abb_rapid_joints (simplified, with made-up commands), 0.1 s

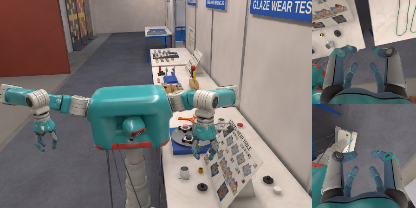R joints 107 91 -81 120 -61 96 -10, 347 -335 333, -1 0 -100, -48 -88 0, 44, tips 0 -29 123, 29 0 123, 0 29 123, -29 0 123. L joints 100 62 -72 78 -74 106 71, 510 302 355, 0 1 -100, 85 52 0, 49, tips 0 31 124, 31 0 123, 0 -31 123, -31 0 123. Torso joints 492. Base. Camera 1309 104 897, -92 3 -38, 5 100 -4
T_ROB_R: MoveAbsJ [106.9,91.3,-80.7,119.9,-61.4,95.9,-9.9], v10, fine, tool0;
T_ROB_R: g_MoveTo 44.3;
T_ROB_R: Set_thumb [0.0,-29.0,122.9];
T_ROB_R: Set_index [28.9,0.0,122.9];
T_ROB_R: Set_middle [0.0,28.7,123.0];
T_ROB_R: Set_ring [-28.7,0.0,122.8];
T_ROB_L: MoveAbsJ [99.9,62.3,-71.8,77.9,-74.4,105.5,70.8], v10, fine, tool0;
T_ROB_L: g_MoveTo 49.1;
T_ROB_L: Set_thumb [0.0,31.4,123.6];
T_ROB_L: Set_index [30.8,0.0,123.5];
T_ROB_L: Set_middle [0.0,-31.1,123.4];
T_ROB_L: Set_ring [-30.7,0.0,123.4];
Set_torso [491.6];
Set_base [0.0,0.0,0.0];

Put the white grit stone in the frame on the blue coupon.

T_ROB_R: Set_thumb [0.0,-28.7,123.0];
T_ROB_R: Set_index [28.8,0.0,122.9];
T_ROB_R: Set_middle [0.0,29.0,123.1];
T_ROB_R: Set_ring [-29.1,0.0,122.9];
T_ROB_L: MoveAbsJ [97.6,71.0,-70.9,81.5,-74.3,106.5,65.4], v400, fine, tool0;
T_ROB_L: g_MoveTo 49.2;
T_ROB_L: Set_thumb [0.0,31.5,123.6];
T_ROB_L: Set_index [31.1,0.0,123.4];
T_ROB_L: Set_middle [0.0,-31.4,123.4];
T_ROB_L: Set_ring [-31.0,0.0,123.0];
Set_base [-0.1,0.0,0.0];
